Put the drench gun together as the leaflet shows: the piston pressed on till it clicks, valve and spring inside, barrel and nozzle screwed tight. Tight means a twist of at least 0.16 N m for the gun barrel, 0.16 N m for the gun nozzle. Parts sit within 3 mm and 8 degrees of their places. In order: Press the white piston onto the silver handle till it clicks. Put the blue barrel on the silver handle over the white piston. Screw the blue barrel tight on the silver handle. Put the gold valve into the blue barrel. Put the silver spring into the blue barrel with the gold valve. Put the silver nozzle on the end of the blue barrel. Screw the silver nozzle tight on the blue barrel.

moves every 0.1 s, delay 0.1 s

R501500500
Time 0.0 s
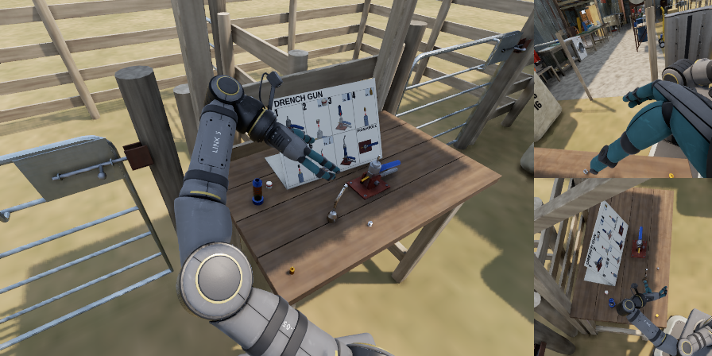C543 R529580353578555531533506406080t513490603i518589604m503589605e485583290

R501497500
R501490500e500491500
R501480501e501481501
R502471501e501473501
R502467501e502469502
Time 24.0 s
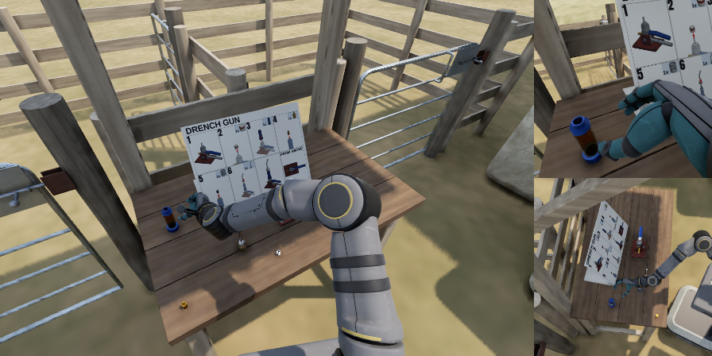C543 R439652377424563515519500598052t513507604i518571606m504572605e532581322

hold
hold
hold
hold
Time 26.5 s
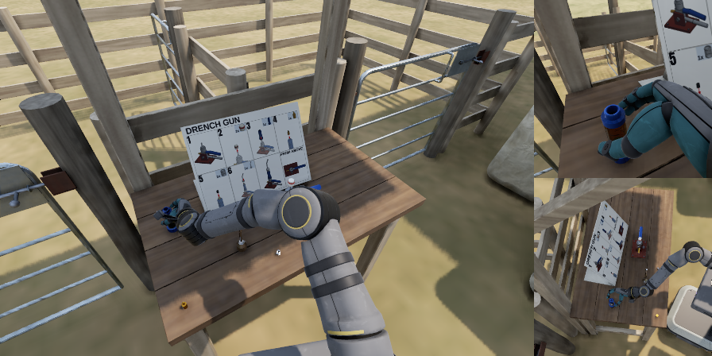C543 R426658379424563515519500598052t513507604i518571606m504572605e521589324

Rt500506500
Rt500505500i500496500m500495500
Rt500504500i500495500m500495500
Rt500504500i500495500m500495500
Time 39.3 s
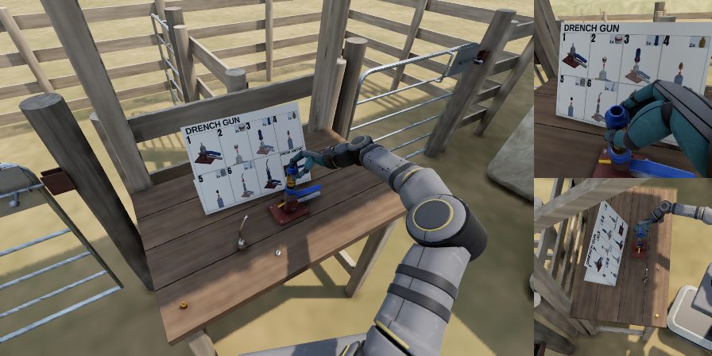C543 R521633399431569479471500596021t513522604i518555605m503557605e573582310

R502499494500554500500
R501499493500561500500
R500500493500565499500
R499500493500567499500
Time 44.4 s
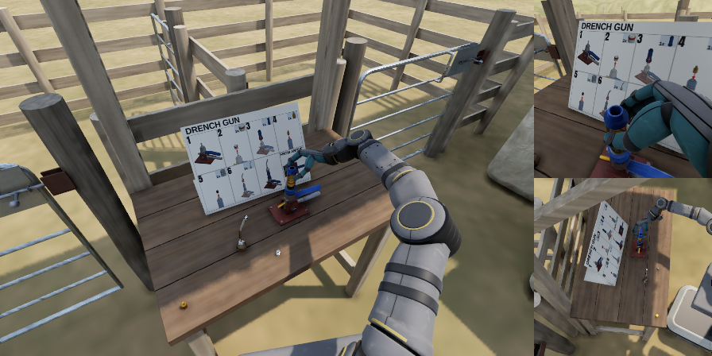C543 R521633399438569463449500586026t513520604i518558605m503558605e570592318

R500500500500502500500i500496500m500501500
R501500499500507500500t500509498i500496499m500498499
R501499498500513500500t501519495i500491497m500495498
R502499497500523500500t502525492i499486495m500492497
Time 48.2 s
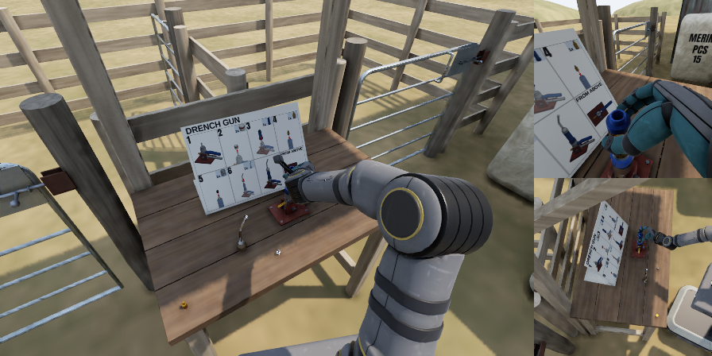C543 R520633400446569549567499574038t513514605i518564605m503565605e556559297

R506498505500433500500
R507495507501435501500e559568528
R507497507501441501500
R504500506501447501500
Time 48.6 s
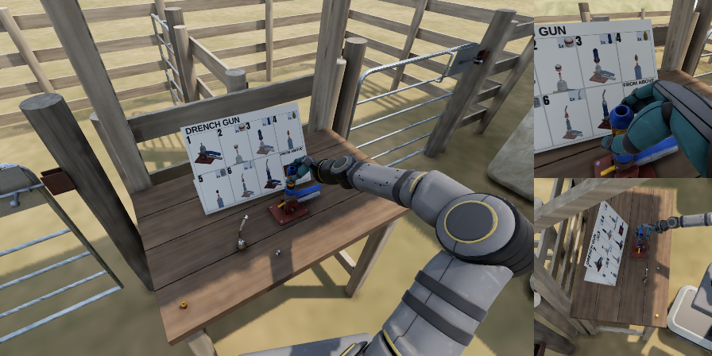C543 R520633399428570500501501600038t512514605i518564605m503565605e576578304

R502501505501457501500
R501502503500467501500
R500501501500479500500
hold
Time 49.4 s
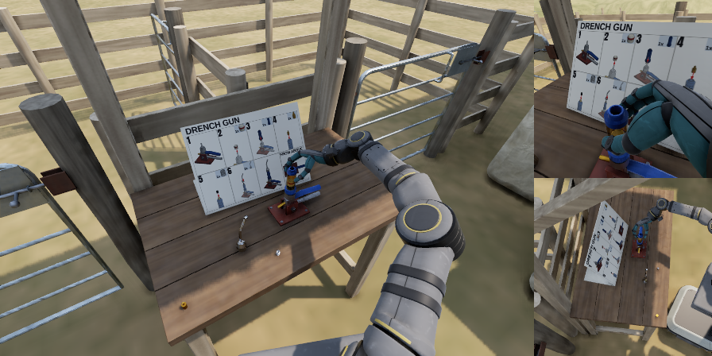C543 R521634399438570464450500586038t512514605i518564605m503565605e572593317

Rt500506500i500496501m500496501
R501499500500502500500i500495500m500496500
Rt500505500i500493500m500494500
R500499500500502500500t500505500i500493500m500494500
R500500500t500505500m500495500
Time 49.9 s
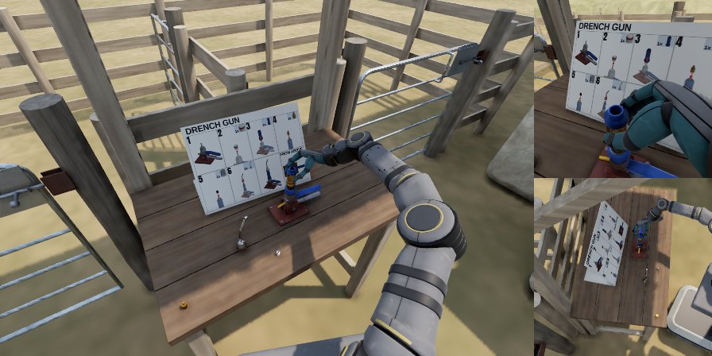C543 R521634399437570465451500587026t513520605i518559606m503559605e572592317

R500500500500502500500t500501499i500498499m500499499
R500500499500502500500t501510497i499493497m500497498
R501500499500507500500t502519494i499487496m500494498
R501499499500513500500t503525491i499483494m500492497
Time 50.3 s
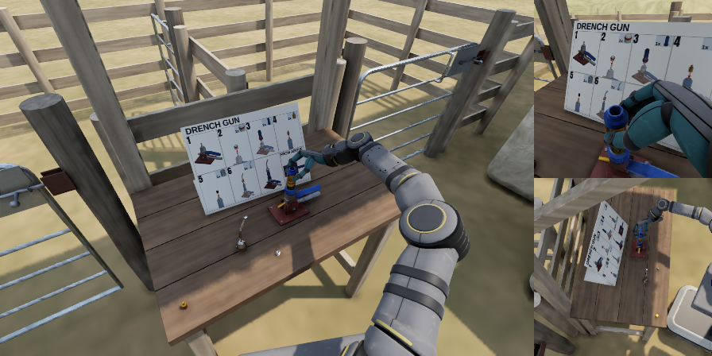C543 R521634399437570467453500588023t513521604i518557605m503558605e573591316

R502499498500523500500i499484495
R502499497500532500500
R502499496500543500500
R501499495500552500500
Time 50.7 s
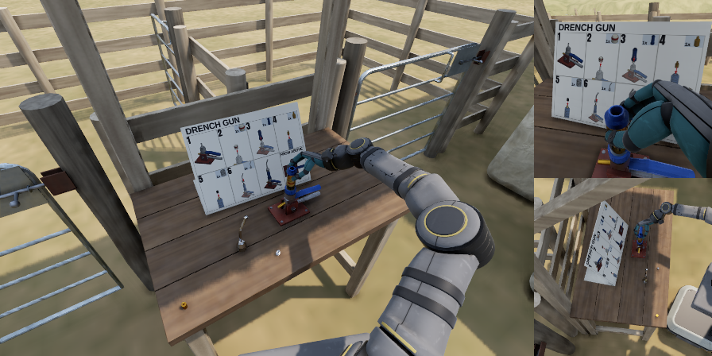C543 R521634399430570483476500597022t513522604i518556605m503557605e577581307

R500500493499559500500
R499502493499563500500
R499501493500563499500
R499499494501562499500e408459491
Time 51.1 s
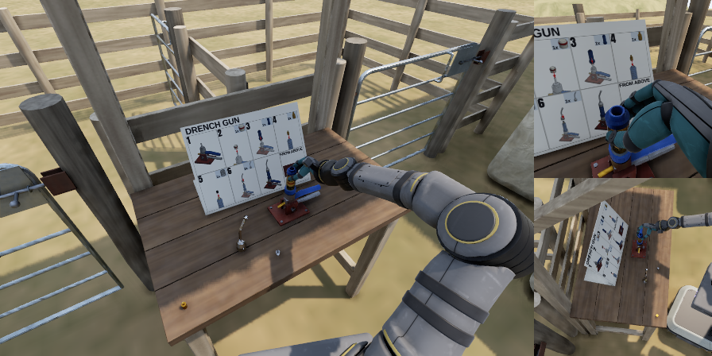C543 R520634399433569526538501592021t512522604i518556605m503558605e562562298

R499497496502562499500e425480501
R498497496501564499500e449500515
R497499496499565499500
R496499496498565499500
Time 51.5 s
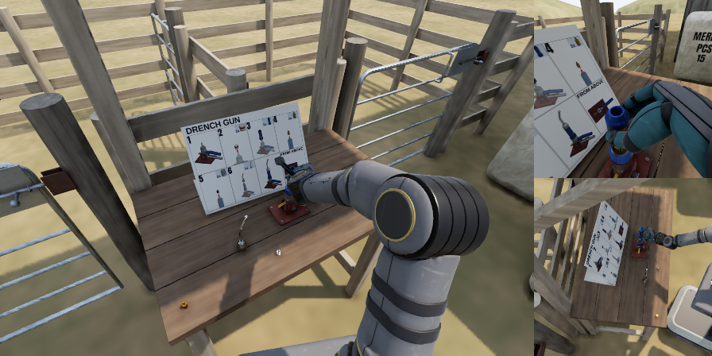C543 R521633399465568564588500548022t511521604i517555605m503556604e543558300

R495500496498561500500
R495500497498555500500
R495500497499546500500
R496500497499536499500
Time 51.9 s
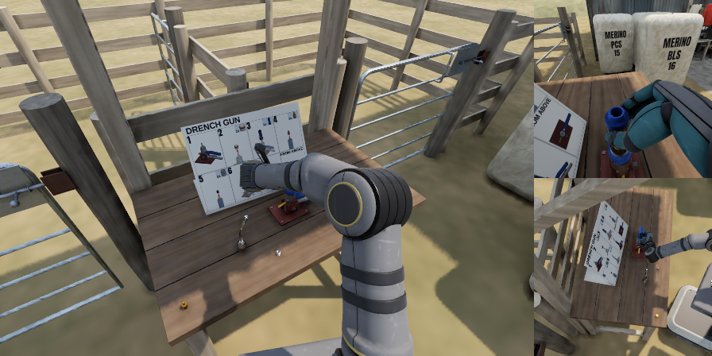C543 R521634399511570571599501484022t512521604i517554605m503556604e532570314

R497499497500524499500
R498499497500513499500
hold
R500499498
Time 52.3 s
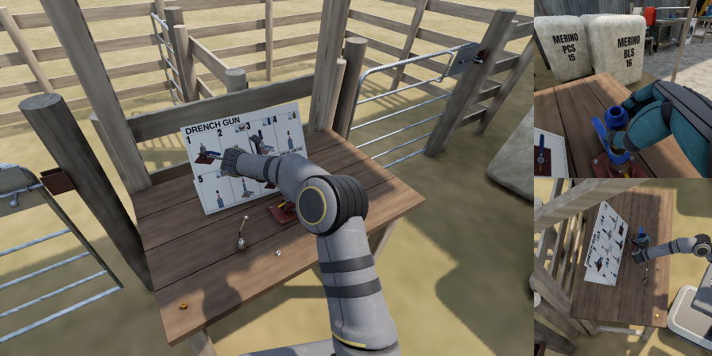C543 R521634398530570565591500458022t513521604i517555605m503556604e527577318

R500499498500500500500
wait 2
Rt501517495i500491497m500497499
R500499498500498500500t500504500i500498500m500499500
R501499498500493500500t500499500i500501500m500501500
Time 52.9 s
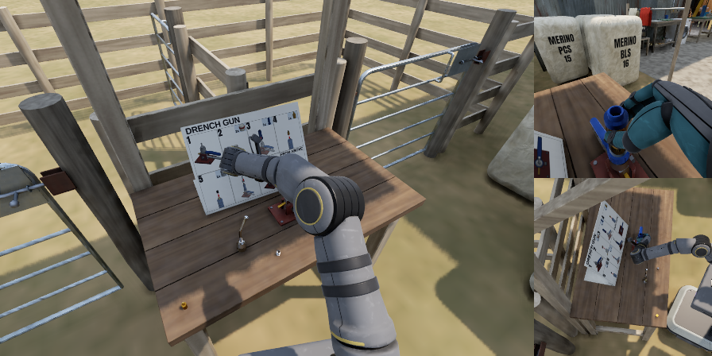C543 R521634398531570565590500457022t513520604i518555605m503556604e527578319

R501499498500486501500t500499500i499501500m500502500
R502499498500476501500t500499500i500502500m500502500
R504499499500467501500t500498500i500502500m500503500
R506498500500456500500t499494499i500508499m500507500
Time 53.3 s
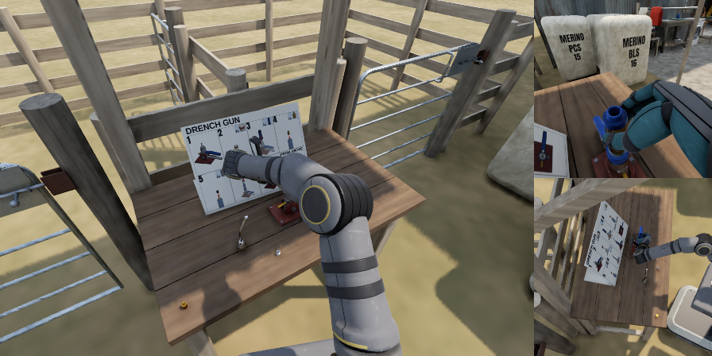C543 R521634398520570569596500472027t513518605i518557606m503558604e531570314

R507499501500447500500i500507500
R507499501500440500500t499497500m500504501
R506500501500437500500
R505501501499437500500t500501501e534482466
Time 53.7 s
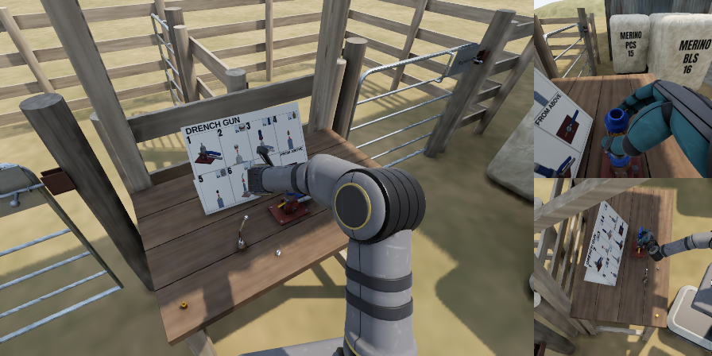C543 R521633400480569570596499528039t513513604i518564605m503564605e541558301

R504503500498440500500t500501500e549497481
R503505500497440500500m500501500e574517495
R503503502498438501500
R504498505500435501500
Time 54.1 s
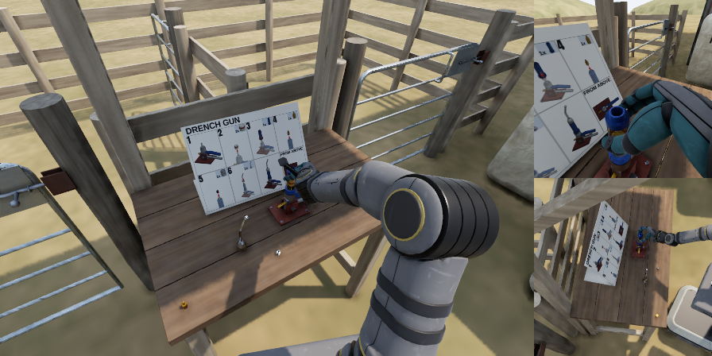C543 R520635399442570541558501581038t513514604i518564605m503564605e559560297

R506493508501435502500
R507494508502439502500
R506498507501445502500
R503501506501453501500
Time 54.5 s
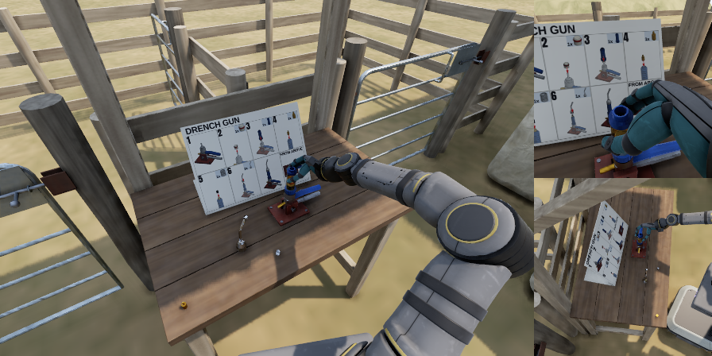C543 R520633399429570494493501600038t513514604i518564605m503565605e577581306

R502502504500463501500
R500501502500474500500
R500501500
hold
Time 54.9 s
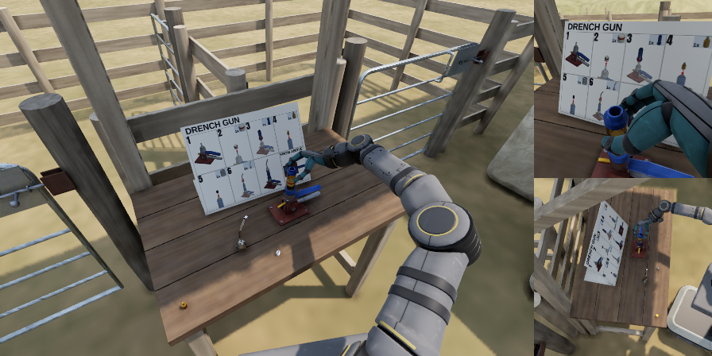C543 R521634399436569467454500589038t513514604i518564605m503565605e573592316

hold
hold
Ri500499500m500499500
R500499501t500505500i500495500m500495500
R500499501500501500500
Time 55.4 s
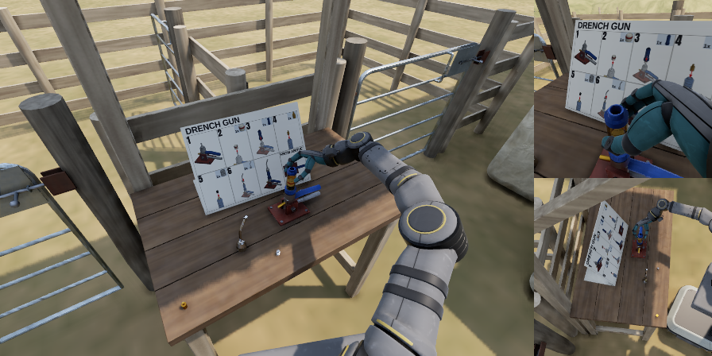C543 R521634399437569465452500588034t513516604i518562606m503563605e573593317

Ri500494500m500495500
R500499500500502500500t500504500i500494500m500494500
Rt500504500i500494500m500495500
R500499500500502501500i500499500m500494500
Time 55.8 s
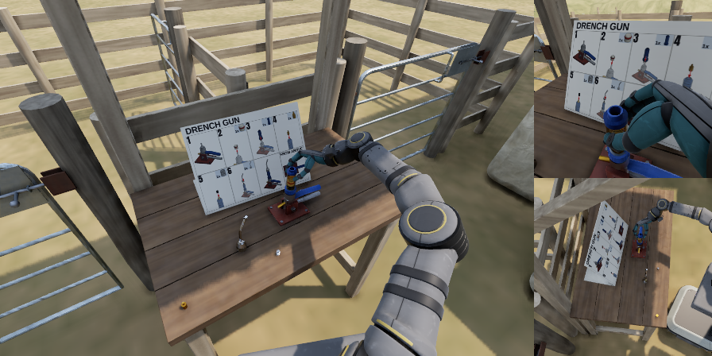C543 R521634399437569466453500588025t513519604i518557606m503558606e573592316

Ri500496499m500498499
R500499499500502500500t501512497i500490497m501496498
R501499499500507500500t502521494i499485495m501493497
R501499498500514500500t502517495i499488496m501494497
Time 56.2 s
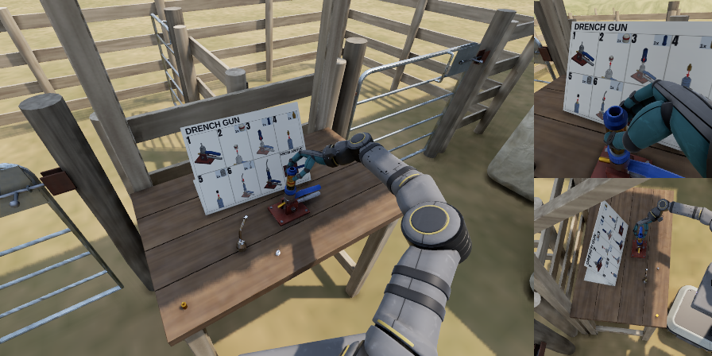C543 R521634399436569468455500589023t512520604i518556605m503556605e574591315

R501499497500523500500t502518495i499487496m500493498
R501499496500532500500
R501499495500543500500
R500499494500552500500t503519495
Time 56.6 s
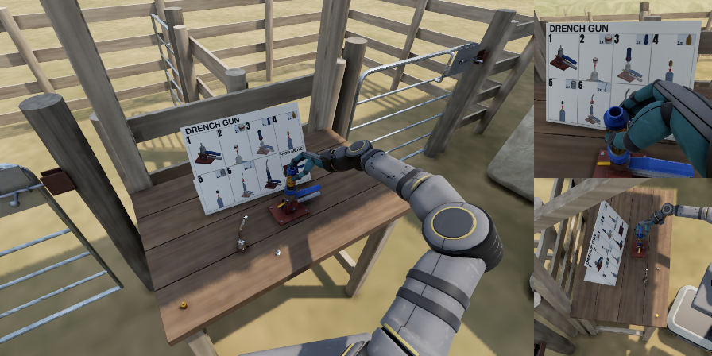C543 R521634399429569488484500599022t511520604i517555605m503556605e578582306

R499501493499559500500t504520494i500486496
R498503492499563499500t505523493i500485495m501492497
R498502493500561499500t505524492i499484495m501491497
R498499494501558499500i499483494
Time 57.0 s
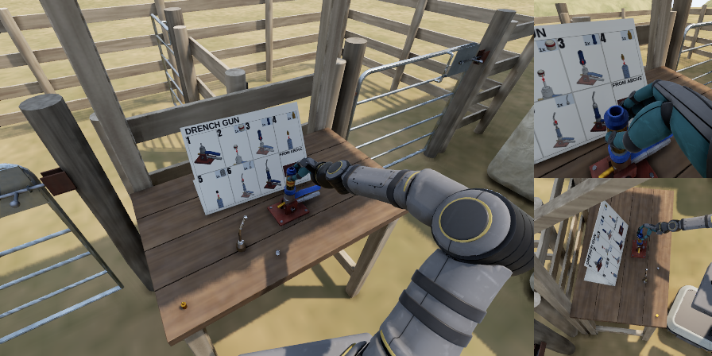C543 R520635399436570533547502588022t513521604i519556606m504557605e561561298

R498496496502556500500m500490497e425480498
R497496497501559500500e448498511
R496498497500563499500
R494499496498565499500
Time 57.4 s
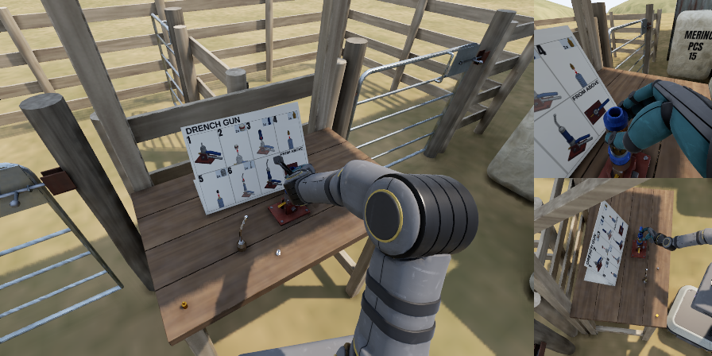C543 R522634399468568566590501543022t511519604i519554605m503555605e541557299

R493500496498563500500t506525492i498486495m501493497
R493500498498557500500
R494499499499549500500t506526491
R495499500499539500500
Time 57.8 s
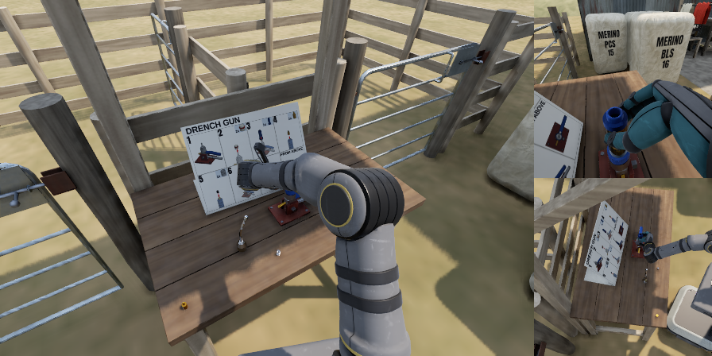C543 R521634398514570570598501480022t512519604i518554606m504555605e531569313

R496499499500528500500
R498499499500516500500
R499499499
hold
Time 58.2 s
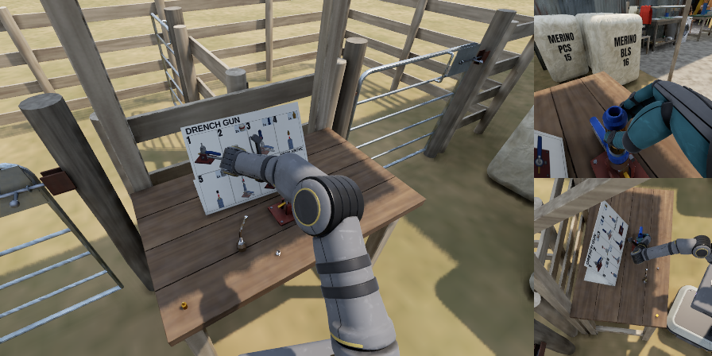C543 R521634398531570564590501456022t513520604i518555606m504555605e526577318

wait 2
Rt502514496i500491497m500496498
R500499499500499500500t500501500i500499500m500499500
R501499499500494500500t500499500i500501500m500501500
R502499499500487500500t500498500i499501500m500501500
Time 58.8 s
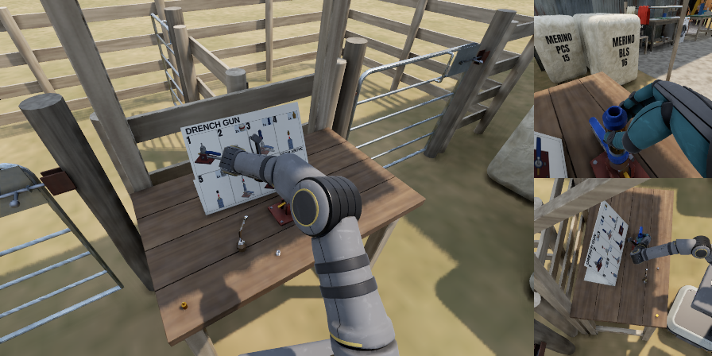C543 R521634398530570565590500457025t513519605i518556606m504556606e526577318

R503499499500477500500t500498500i500502500m500502500
R504499500500467500500t500498500i500502500m500503500
R506499500501456500500t500494500i500509500m500508500
R507499501501447500500t500496500i500507500
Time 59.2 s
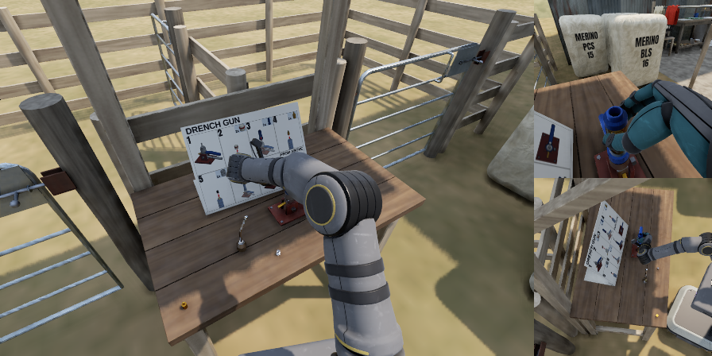C543 R521634399504569572600500494034t513515604i518562606m504562606e532567311

R508499501500441500500i500505499
R506500501499437500500
R505501500499439500500t500501500e532481467
R504502500498442500500e544494481
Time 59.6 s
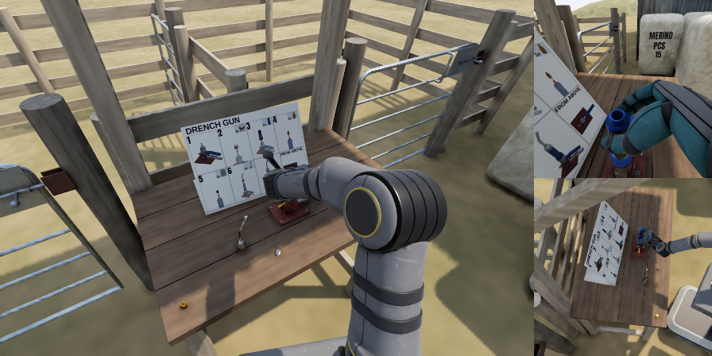C543 R521633400459568560582499557039t513513604i518565605m504565606e541557298

R504504500498445500500e566511494
R504504502498444500500
R505499505499443501500
R506494508501440501500
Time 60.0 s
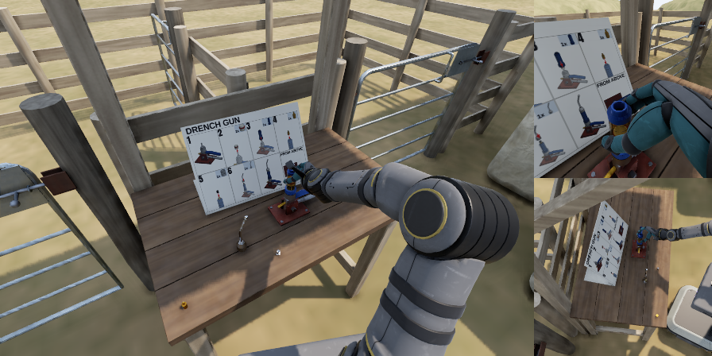C543 R519635398433570523534502594038t513514604i518565605m504565606e563562298

R507492509502440502500
R507495509502443502500
R506498507502449502500
R503501506501458501500
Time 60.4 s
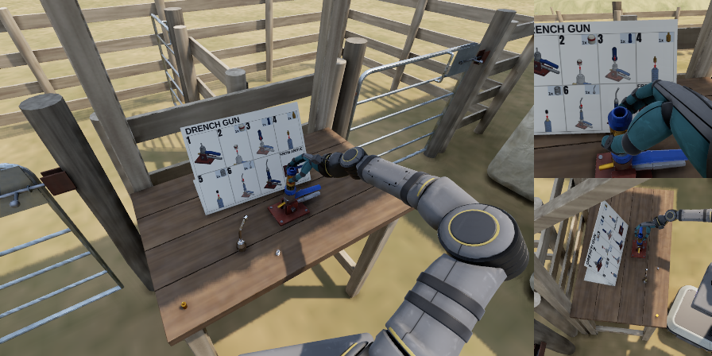C543 R520633399430570485480500598038t513514604i518565605m504565606e579585307

R501502503500468501500
R500501502500480501500
hold
hold
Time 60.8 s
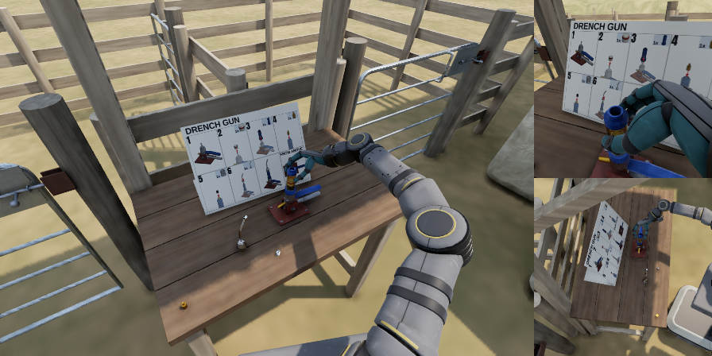C543 R521634399436569466453500588038t513514604i518565605m504565606e575595316

hold
hold
R500500499500501500500t500503500i500497500m500496499
Rt500505500i500496500m500494499
R500500499500502500500i500496500
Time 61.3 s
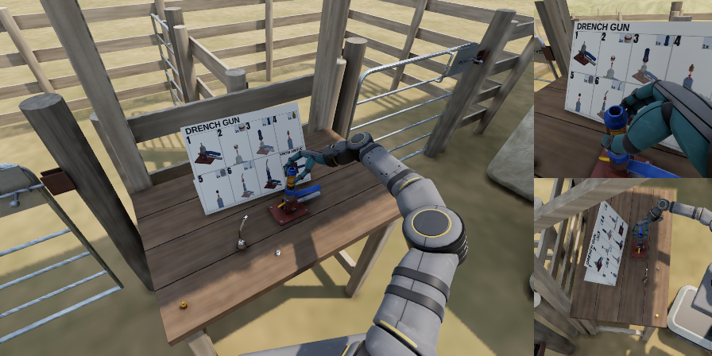C543 R521634399436569466453500588033t513516604i518563605m504562605e575595316

Rt500504500i500496500m500495500
R500500500500502500500t500504500i500496500m500496500
Rt500504500i500496500m500496500
R500500500500502500500t500499500i500496500m500501500
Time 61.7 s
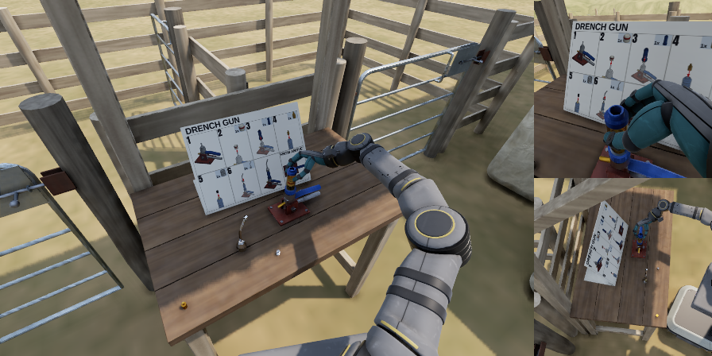C543 R521634399436569467454500589025t513520605i518558605m504558605e575594315

R500499500500503500500t500501500i500501500m499500500
R500499499500507500500t500510498i500495499m500497499
R501499498500513500500t501520494i500490497m500493498
R501500497500522500500t502525491i499485495m501491497
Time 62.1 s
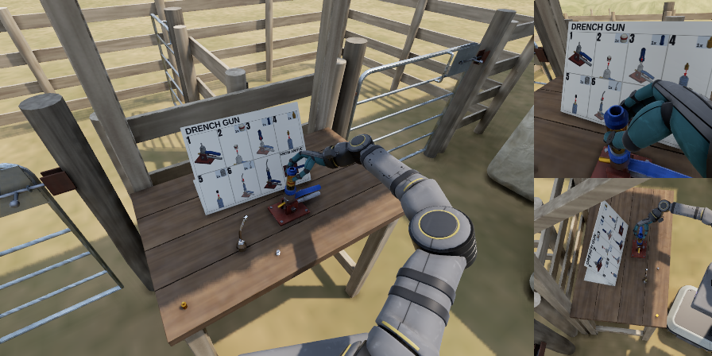C543 R521634399434569471460500592023t513521604i518557605m503558605e577592313

R501499497500532500500t502520493i499488496m500493497
R501499496500542500500t502516495i499490497m500493498
R501500495500551500500
R500501494499557500500
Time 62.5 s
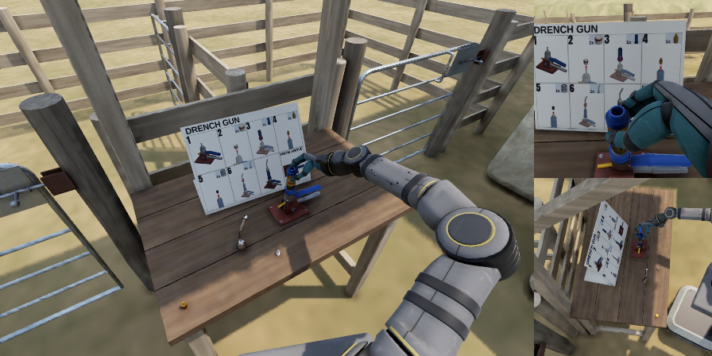C543 R520634399428569499499500600022t512522604i517556605m503557605e579579302

R499503493499560499500t504519495i500489497
R499501493500560499500t504521493i500487496m501492497e402436485
R499498494502558499500t503523493i499486496m500490497e405456490
R499497496502558499500i499485495e423478498
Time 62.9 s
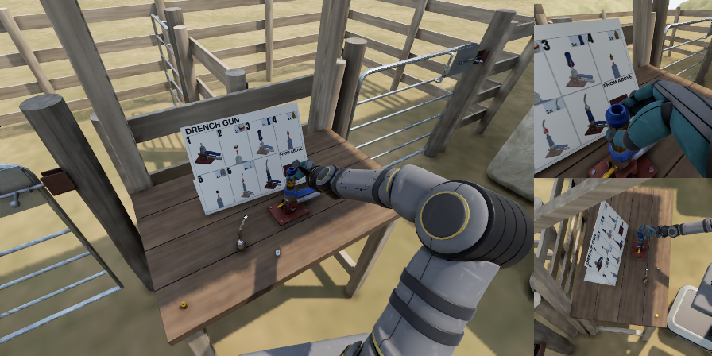C543 R520634399441569542559500581021t513523604i518557605m504558605e554558297

R498497496501560499500
R497499496499563499500t503523492
R496500495498564499500
R495500495498562500500t505525491i499488496m501493497
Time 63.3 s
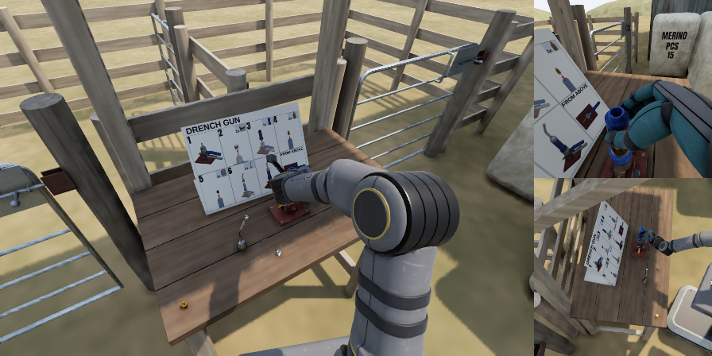C543 R521634399480568571596500527021t512521605i518554605m503556605e539559302

R494500496498556500500
R495500497499548500500
R496500497499538499500t503523492i499489496
R497499497500528499500t502519494i499491497m501494498
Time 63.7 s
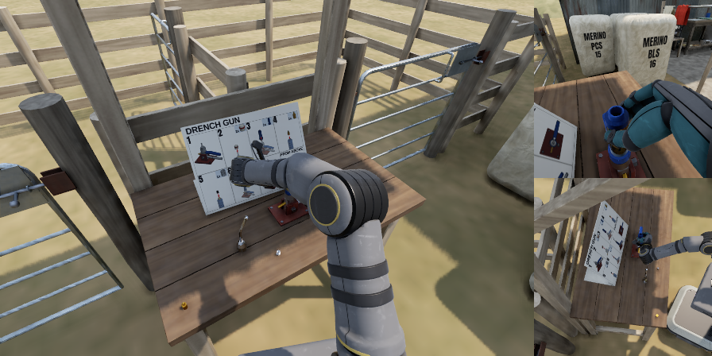C543 R521634398521569569596500471021t514521605i518555605m503556605e529572315

Rt502521493i499490497
Rt502524492i499488496m500493498
Rt502525491i499487495m500493497
hold
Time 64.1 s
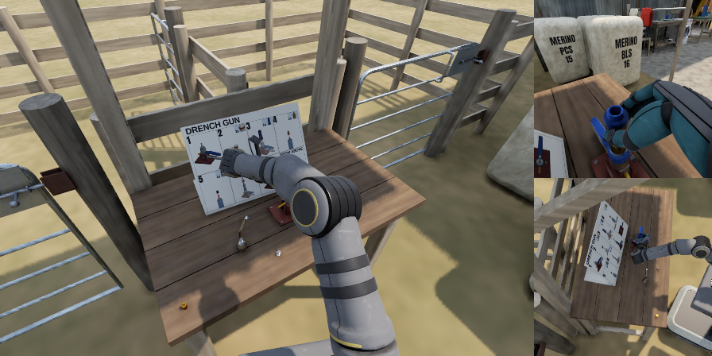C543 R521635398531569565591499458022t514521605i517555605m503556605e525577318

R500499497500500500500i500487496
hold
hold
R500499497500499500500t500520494i499490497m500495498
R500499497500497500500t500508498i499496499m500498499
